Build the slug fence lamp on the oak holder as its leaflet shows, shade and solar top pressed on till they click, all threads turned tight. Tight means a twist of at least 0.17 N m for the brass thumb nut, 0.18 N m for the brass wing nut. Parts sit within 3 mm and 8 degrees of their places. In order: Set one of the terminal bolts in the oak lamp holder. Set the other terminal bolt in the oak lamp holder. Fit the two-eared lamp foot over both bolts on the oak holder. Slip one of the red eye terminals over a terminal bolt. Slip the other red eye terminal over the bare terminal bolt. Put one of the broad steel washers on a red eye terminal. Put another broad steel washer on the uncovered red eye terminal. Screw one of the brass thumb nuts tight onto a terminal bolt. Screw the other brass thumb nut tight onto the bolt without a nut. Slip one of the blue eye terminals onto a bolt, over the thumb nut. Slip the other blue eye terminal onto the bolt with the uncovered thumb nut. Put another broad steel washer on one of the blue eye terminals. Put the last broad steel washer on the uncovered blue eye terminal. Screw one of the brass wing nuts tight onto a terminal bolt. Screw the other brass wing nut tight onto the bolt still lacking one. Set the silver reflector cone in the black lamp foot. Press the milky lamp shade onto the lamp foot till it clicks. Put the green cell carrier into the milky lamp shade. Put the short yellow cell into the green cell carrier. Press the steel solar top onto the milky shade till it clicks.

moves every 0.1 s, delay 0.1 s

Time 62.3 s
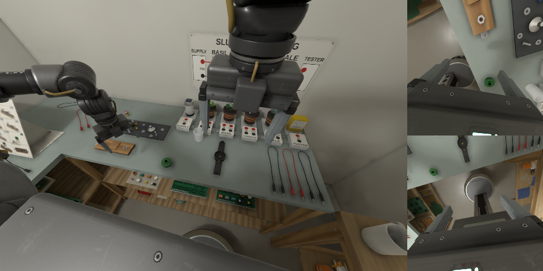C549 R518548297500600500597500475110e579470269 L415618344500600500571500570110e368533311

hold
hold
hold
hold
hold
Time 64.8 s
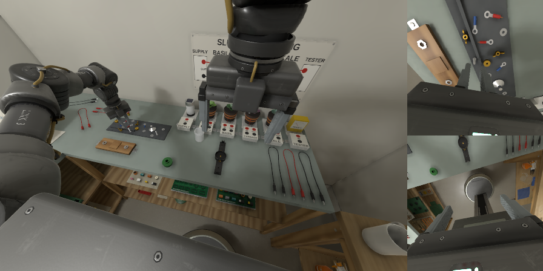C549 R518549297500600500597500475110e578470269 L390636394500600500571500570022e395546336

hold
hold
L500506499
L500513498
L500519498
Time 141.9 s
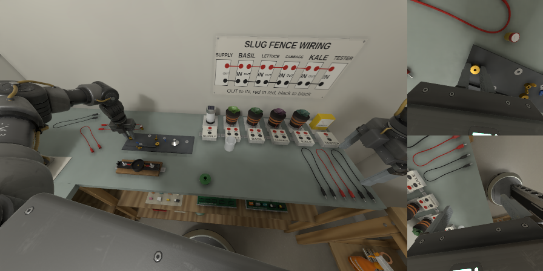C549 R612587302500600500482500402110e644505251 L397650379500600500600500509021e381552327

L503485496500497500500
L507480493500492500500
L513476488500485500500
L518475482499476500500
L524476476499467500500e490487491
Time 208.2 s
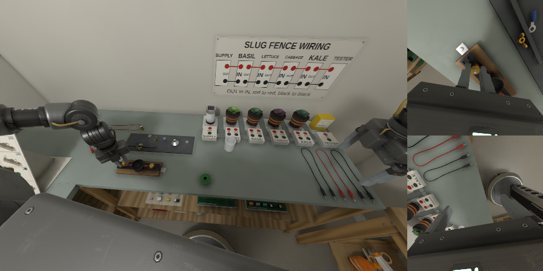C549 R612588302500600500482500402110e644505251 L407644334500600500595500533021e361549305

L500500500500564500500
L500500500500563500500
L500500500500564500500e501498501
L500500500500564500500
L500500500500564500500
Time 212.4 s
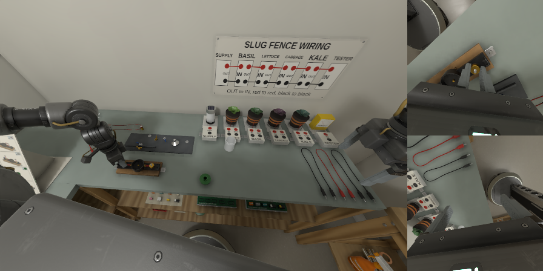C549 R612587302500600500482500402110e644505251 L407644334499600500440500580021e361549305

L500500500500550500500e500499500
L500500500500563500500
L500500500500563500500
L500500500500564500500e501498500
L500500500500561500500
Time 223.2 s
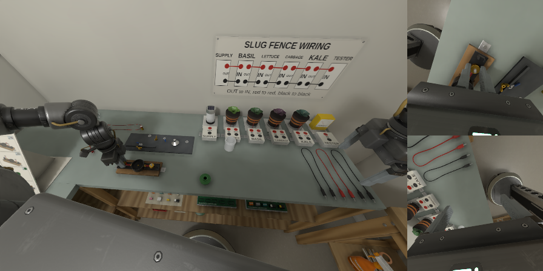C549 R612588302500600500482500402110e644505251 L407643334500600500501500600021e361549304

L500500500500531500500
L500500500500523500500
L500500500500521500500
L500500500500521500500
L500500500500524500500
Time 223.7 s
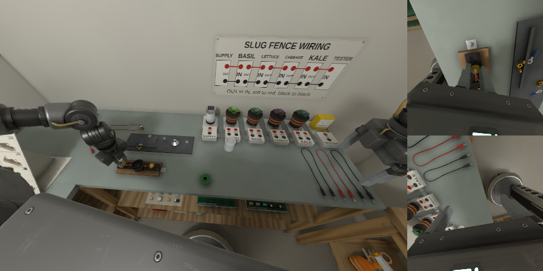C549 R612588302500600500482500402110e644505251 L407644334500600500552500586021e361549304

L500500500500538500500
L500500500500553500500e500496500
L500500500500561500500
L500500500500563500500
L500500500500564500500
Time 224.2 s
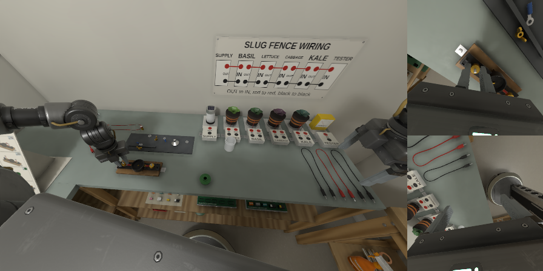C549 R612588302500600500482500402110e644505251 L407644334500600500598500522021e361548305

L500500499500564500500
L500500499500564500500e500498500
L500500499500564500500
L500500499500565500500
L500500500500564500500e501498501
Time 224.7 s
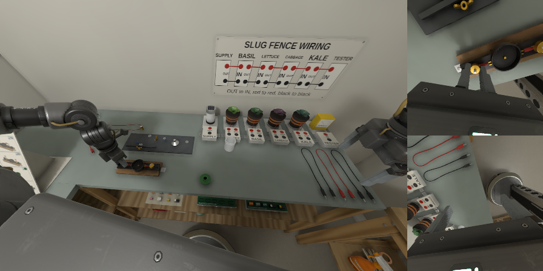C549 R612588302500600500482500402110e644505251 L407644334500600500563500422021e361548304

L500500500500564500500
L500500500500564500500
L500500500500564500500
L500500500500560501510
L500500500500539501506
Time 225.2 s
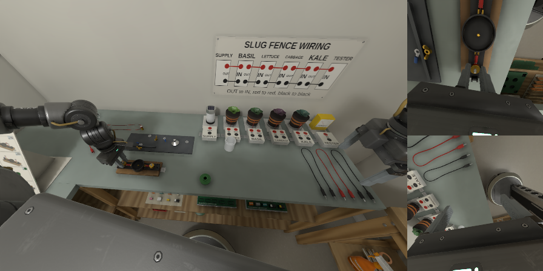C549 R612588302500600500482500402110e644505251 L407644334501600500457500410021e361548305

L500500500500516500500
hold
L499499500500496500500
L499495500500475500500
L500491500500452500500
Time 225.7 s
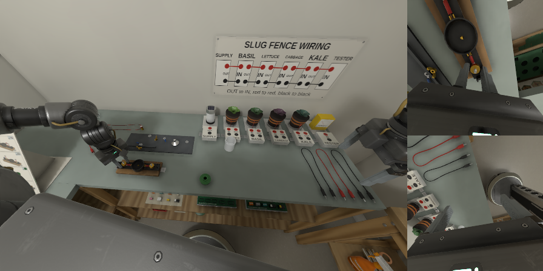C549 R612588302500600500482500402110e644505251 L407643334500600500441500419027e361548304

L501492500500439500500
L500497499500436500500
L500500500500437500500
L500500500500436500500e501500500
L500500500500436500500
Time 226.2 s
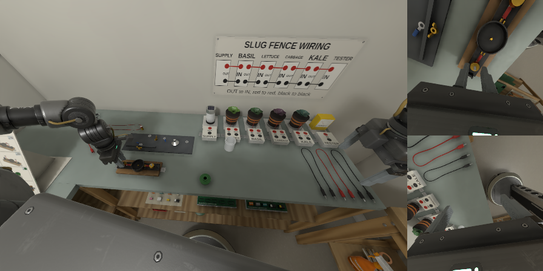C549 R612588302500600500482500402110e644505251 L407641334500600500541500409027e360548304

L500500500500436500500
L500500500500437500500e500499500
L500500500500437500500
L500500500500436500500
L500500500500436500500
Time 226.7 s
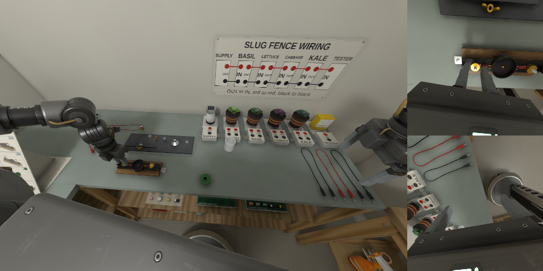C549 R612588302500600500482500402110e644505251 L407642334500600500600500497027e360549304

Re500500499 L500499500500437500500e500499500
L500500500500437500500
L500505500500436500500
L500509500500436500500
Re500500500 L500507500500436500500e502501503
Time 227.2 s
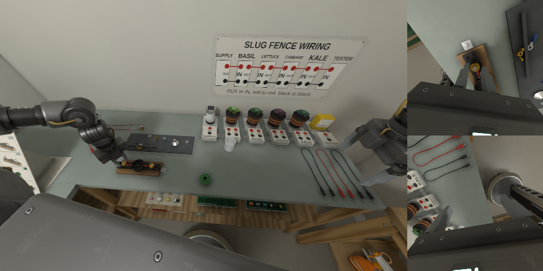C549 R612588302500600500482500402110e644505251 L407642334500600500546500589027e360550304

L500503500500437500500e502499502
L500500500500437500500
L500500499500440500473
L500499499500461500500
L500500499500484500500
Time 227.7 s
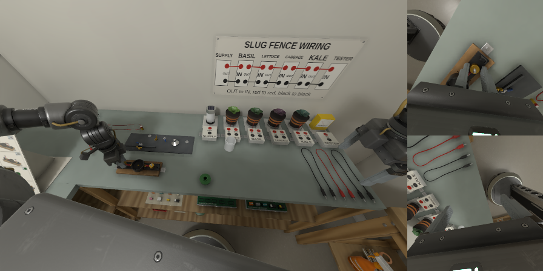C549 R612588302500600500482500402110e644505251 L407644334500600500445500584025e361550304

L500500500
hold
hold
L500500500500525500500
L500500500500550500500e501496500
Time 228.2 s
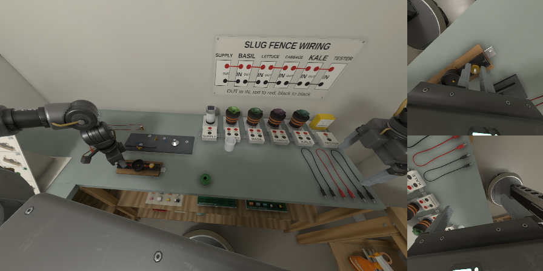C549 R612588302500600500482500402110e644505251 L407644334500600500449500586021e361550304

L500500500500563500500
L500500500500564500500
L500500500500564500500
L500500500500564500500
L500500499500564500500
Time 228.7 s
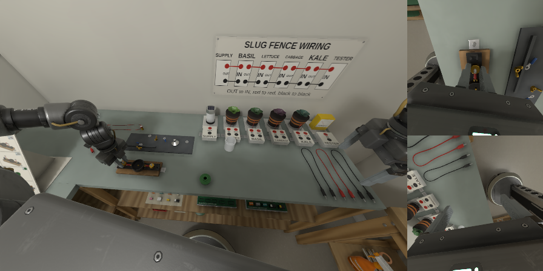C549 R612588302500600500482500402110e644505251 L407644334500600500554500584021e361550304

L500500499500564500500e501497500
L500500499500564500500
L500500499500561501500
L500500499500547500500
L500500499500532500500
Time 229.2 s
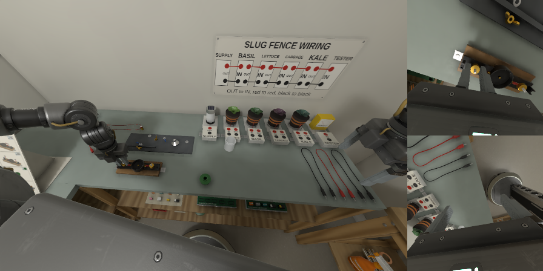C549 R612588302500600500482500402110e644505251 L407644334500600500600500497021e361549304

L500500500500523500500
L500500500500522500500
L500500500500521500500
L500500499500524500500e502497501
L500500499500538500500
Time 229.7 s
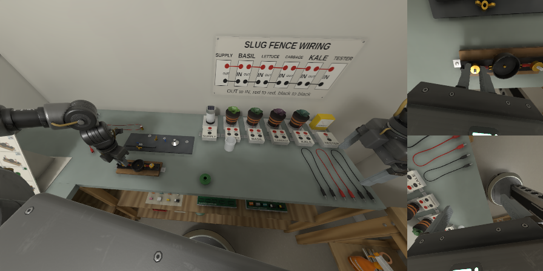C549 R612588302500600500482500402110e644505251 L407644334501600500591500458021e361549304

L500500499500553500500
L500500500500561501500
L500500500500563501500e501498502
L499500500500564500500
L499500500500564500500
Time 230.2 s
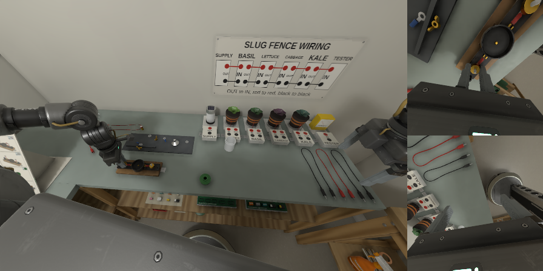C549 R612588302500600500482500402110e644505251 L407644334500600500512500401021e361549304

L499500500500564500500
L499500500500561501510e501497502
L500500500500540501506
hold
hold
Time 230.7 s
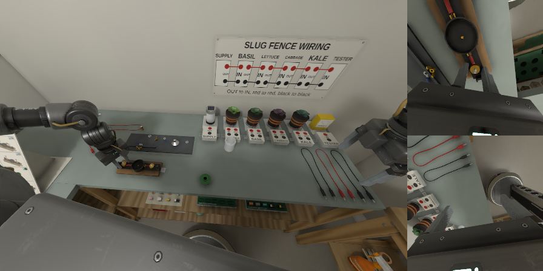C549 R612588302500600500482500402110e644505251 L407644334500600500437500422027e361549305

L500499500500496500500
L500494500500475500500
L500490500500452500500
L500492500500440499500
L500497500500437500500e498498498
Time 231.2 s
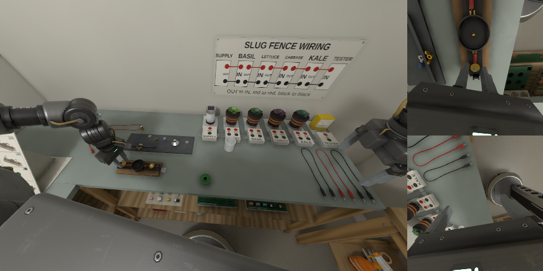C549 R612588302500600500482500402110e644505251 L407641334500600500486500401027e360549304

L500500500500436500500
L500500500500437500500
L500500500500436500500
L500500500500436500500e501498500
L500500500500436500500
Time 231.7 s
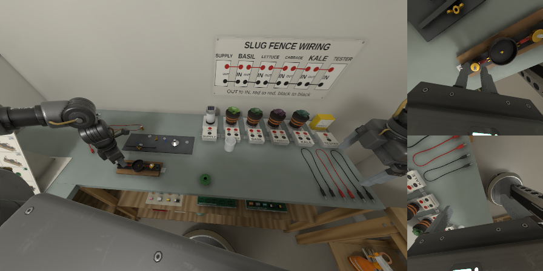C549 R612588302500600500482500402110e644505251 L407642334500600500583500444027e360549304

L500500500500436500500
L500500500500436500500
L500500500500437500500
Re499500500 L500500500500436500500e501499501
L500501499500437500500
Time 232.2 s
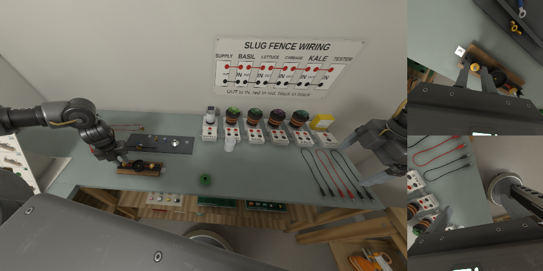C549 R612588302500600500482500402110e644505251 L407642334500600500586500551027e360549303

L500504500500437500500
L500508500500436500500
Re500501500 L500507500500436500500e502501503
L500503500500437500500e501499502
L500500500500437500500
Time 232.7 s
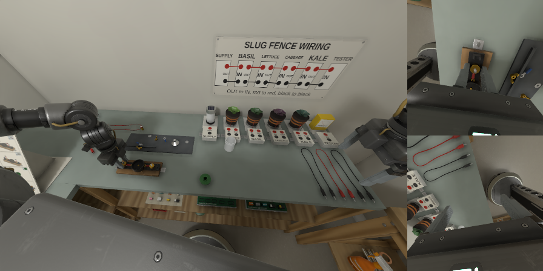C549 R612588302500600500482500402110e644505251 L407644334500600500493500600027e361549304

L500500499500440500474
L500500499500460500500
hold
hold
L500500500500500500500
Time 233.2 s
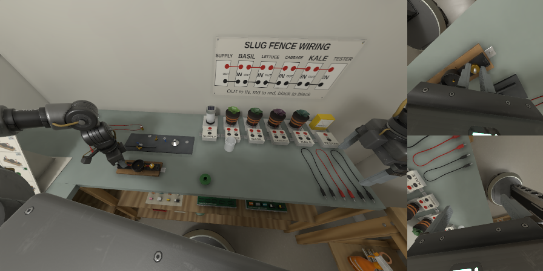C549 R612588302500600500482500402110e644505251 L407644334499600500440500580021e361550304

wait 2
L500500500500525500500
L500500500500550500500e501497500
L500500500500563500500
L500500500500564500500
L500500500500564500500
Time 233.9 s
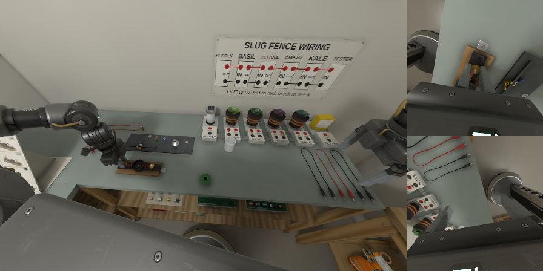C549 R612588302500600500482500402110e644505251 L407644334500600500513500599021e361550304

L500500500500561500500
Re499500500 L500500500500547500500e501497501
L500500500500532500500
L500500500500523500500
L500500500500521500500
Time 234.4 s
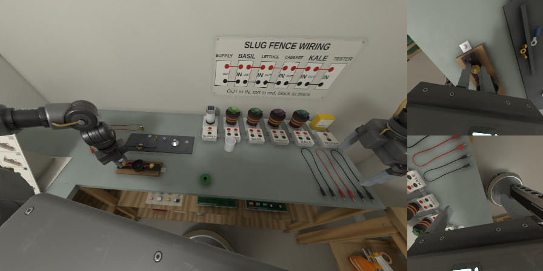C549 R612588302500600500482500402110e644505251 L407644334500600500577500564021e361549304

L500500500500521500500
L500500500500524500500
L500500500500538500500
L500500500500552500500
L500500499500561500500e501498500
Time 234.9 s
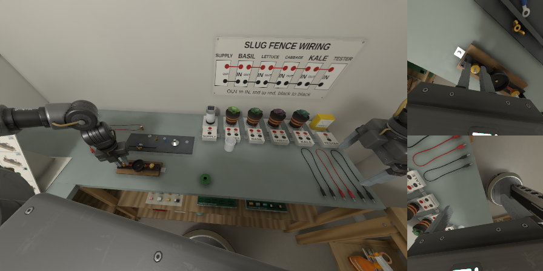C549 R612588302500600500482500402110e644505251 L407644334500600500599500511021e361550304

L500500499500561500500
L500500500500482500500
hold
hold
hold
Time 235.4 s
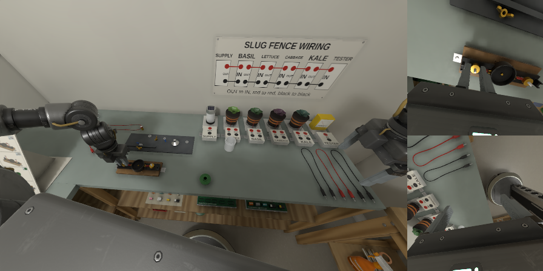C549 R612588302500600500482500402110e644505251 L407644334500600500600500504021e361550304

hold
L500500500500506500500
L500500500500513500500
L500500500500516500500
L500500500500517500500
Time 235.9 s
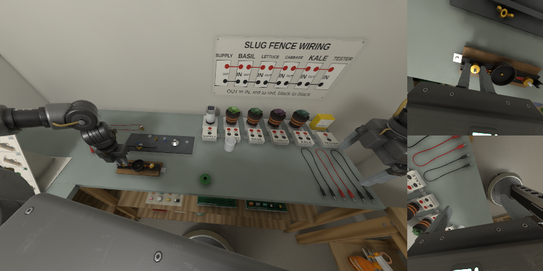C549 R612588302500600500482500402110e644505251 L407644334500600500600500491021e361550304

L500500500500517500500
L500500500500516500500
L500500500500513500500
L500500500500509500500
L500500500500507500500
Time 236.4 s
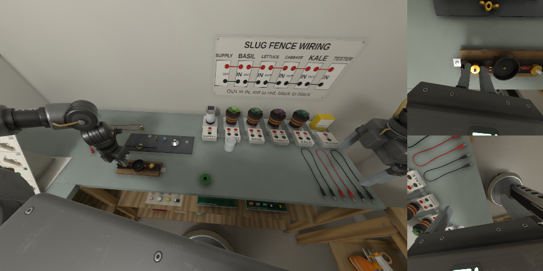C549 R612588302500600500482500402110e644505251 L407644334500600500595500469021e361550304

L500500500500506500500
L500500500500506500500
L500500500500506500500
L500500500500506500500
L500500500500507500500
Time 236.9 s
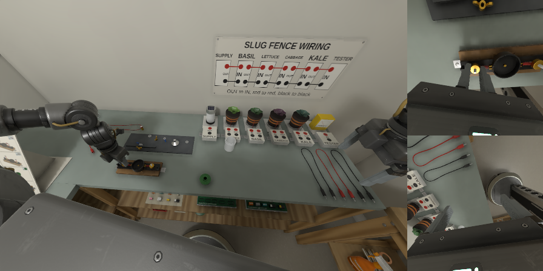C549 R612588302500600500482500402110e644505251 L407644334500600500592500460021e361550304

L500500500500507500500
L500500500500506500500
L500500500500506500500
L500500500500500500500
hold
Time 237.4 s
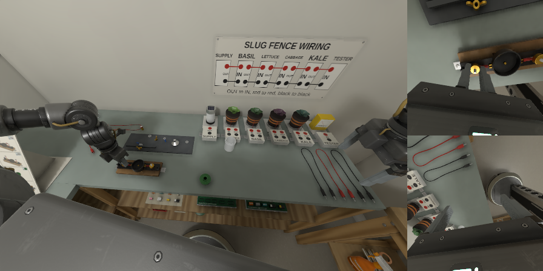C549 R612588302500600500482500402110e644505251 L407644334500600500589500454021e361550304

hold
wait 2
L500500500500499500510
L500500500500499500504
hold
hold
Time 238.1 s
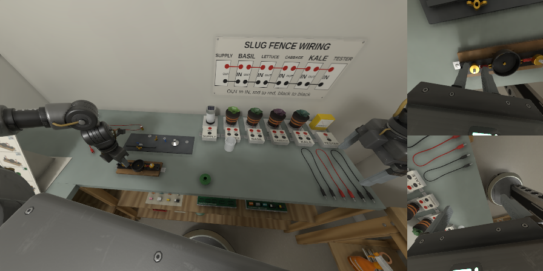C549 R612588302500600500482500402110e644505251 L407644334500600500590500455028e361550304

hold
hold
hold
hold
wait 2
L500490500
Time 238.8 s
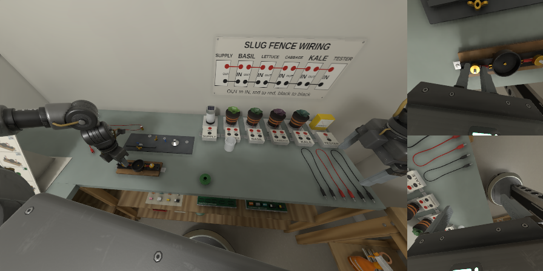C549 R612588302500600500482500402110e644505251 L407644334500600500590500456025e361550304

L502481502500499500496
L513480514500492500500
L526485528500483500500
L536492540500476500500
L541498546500473500500e541491546
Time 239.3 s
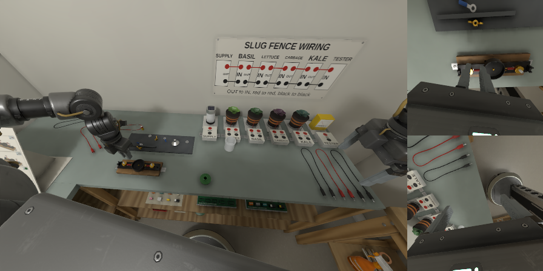C549 R612588302500600500482500402110e644505251 L416636344500600500597500475021e368546314

L542500547500472500500
L542499547500471500500
L542499546500471500500
L542500546500472500500
L539504543500475500500
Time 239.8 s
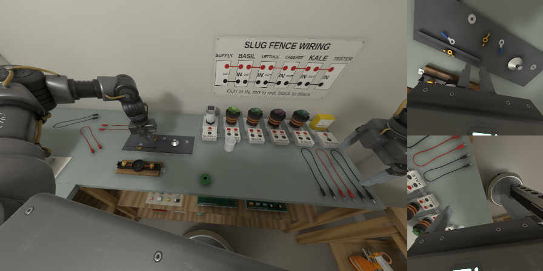C549 R612588302500600500482500402110e644505251 L437636368500600499597500524021e392545334

L533508537501478500500
L520514522501487500500
L507517508501495500500
L499512500
hold
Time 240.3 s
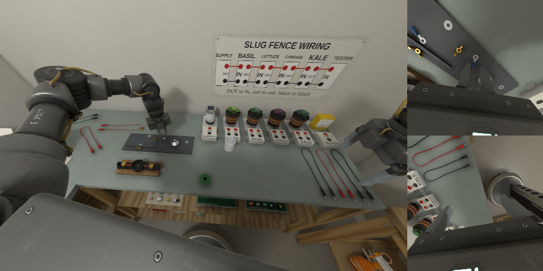C549 R612588302500600500482500402110e644505251 L446643378500600500590500544021e405550341

hold
L500500500
hold
hold
hold
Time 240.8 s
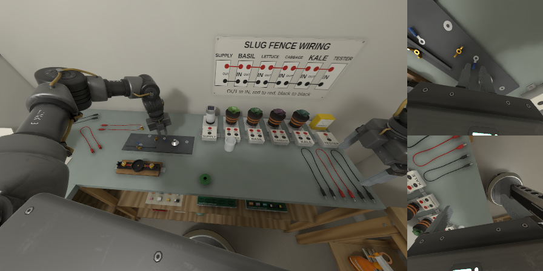C549 R612588302500600500482500402110e644505251 L446643378500600500590500544021e404550340

L500510499
L501519500e505508503
L501522500
L500515501
L500509500
